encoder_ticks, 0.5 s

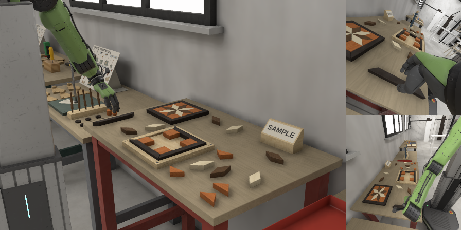R joints 20 25 52 -108 157, 360 -464 62, -1 -17 -99, -98 -17 4, 37, tips 14 21 124, 23 73 126, 6 73 125, -10 40 66. Torso joints 928. Base. Camera -1420 15 683, 86 -38 -34, -42 -91 -4
2279,2335,2643,817,3829,37,14,21,124,23,73,126,6,73,125,-10,40,66,928,0,0,2048

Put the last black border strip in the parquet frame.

2278,2335,2646,816,3830,37,15,21,124,23,73,126,6,73,125,-10,40,66,928,-1,0,2048
